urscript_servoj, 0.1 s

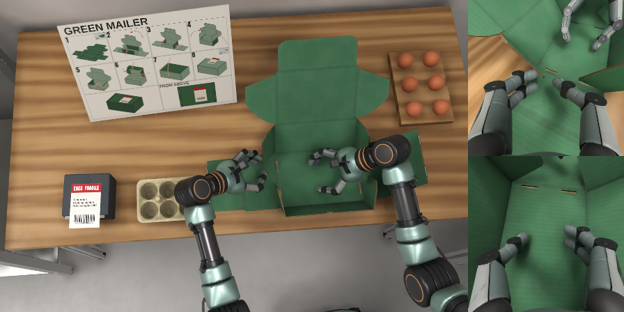R joints 38 -10 70 29 -98 10, 613 -13 23, 7 61 -79, 100 1 10, 56, tips 0 -37 146, 12 35 146, -12 36 146. L joints 38 10 66 61 -86 15, 661 139 47, 26 -78 -57, -96 -28 -6, 22, tips 0 19 143, 12 -21 145, -12 -20 145. Torso joints 620. Base. Camera 330 278 1322, 28 -6 -96, -20 -98 0
servoj([0.6609, -0.1815, 1.2219, 0.5001, -1.7096, 0.1771]) # right
rq_move(142) # right
set_thumb([0.000, -0.037, 0.146]) # right
set_index([0.012, 0.035, 0.146]) # right
set_middle([-0.012, 0.036, 0.146]) # right
servoj([0.6561, 0.1739, 1.1436, 1.0609, -1.5057, 0.2595]) # left
rq_move(211) # left
set_thumb([0.000, 0.019, 0.143]) # left
set_index([0.012, -0.021, 0.145]) # left
set_middle([-0.012, -0.020, 0.145]) # left
set_torso([0.620])
set_base([0.000, 0.000, 0.0000])

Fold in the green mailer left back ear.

servoj([0.6383, -0.1869, 1.2233, 0.4821, -1.6794, 0.1583]) # right
rq_move(136) # right
set_thumb([0.000, -0.040, 0.147]) # right
set_index([0.012, 0.036, 0.146]) # right
servoj([0.6635, 0.1735, 1.1306, 1.0607, -1.5061, 0.2531]) # left
rq_move(234) # left
set_thumb([0.000, 0.013, 0.142]) # left
set_index([0.012, -0.013, 0.144]) # left
set_middle([-0.012, -0.014, 0.144]) # left
set_base([0.000, 0.000, 0.0002])
